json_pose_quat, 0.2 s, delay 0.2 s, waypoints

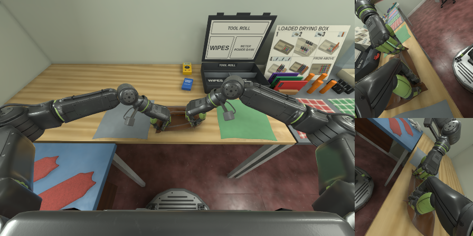R 419 -69 51, 0 2 -100, 8 100 2, 0, tips 16 36 123, 21 47 125, 4 43 123, -13 47 122, -28 49 109. L 419 68 15, 0 -2 -100, -4 100 -1, 10, tips 15 -22 125, 21 -45 124, 4 -49 126, -13 -48 122, -27 -50 110. Base. Head 0 52. Camera 97 0 504, 61 0 -79, 0 -100 0
{"right": {"position": [0.419, -0.069, 0.051], "rotation": [0.001, -0.041, -0.999, -0.009], "gripper": 0.000, "thumb": [0.016, 0.036, 0.123], "index": [0.021, 0.047, 0.125], "middle": [0.004, 0.043, 0.123], "ring": [-0.013, 0.047, 0.122], "little": [-0.028, 0.049, 0.109]}, "left": {"position": [0.419, 0.068, 0.015], "rotation": [0.002, 0.018, -1.000, 0.008], "gripper": 0.010, "thumb": [0.015, -0.022, 0.125], "index": [0.021, -0.045, 0.124], "middle": [0.004, -0.049, 0.126], "ring": [-0.013, -0.048, 0.122], "little": [-0.027, -0.050, 0.110]}, "base": [0.000, 0.000, 0.000], "head": [0.002, 0.909]}

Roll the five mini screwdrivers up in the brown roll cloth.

{"right": {"position": [0.419, -0.070, 0.051], "rotation": [-0.002, -0.042, -0.999, -0.009], "thumb": [0.020, 0.072, 0.104], "index": [0.018, 0.025, 0.113], "middle": [0.005, 0.036, 0.118]}, "left": {"position": [0.419, 0.068, 0.012], "rotation": [0.004, 0.017, -1.000, 0.004], "gripper": 0.000, "thumb": [0.020, -0.070, 0.104], "index": [0.018, -0.025, 0.112], "middle": [0.005, -0.037, 0.118], "ring": [-0.013, -0.047, 0.122], "little": [-0.027, -0.049, 0.110]}}
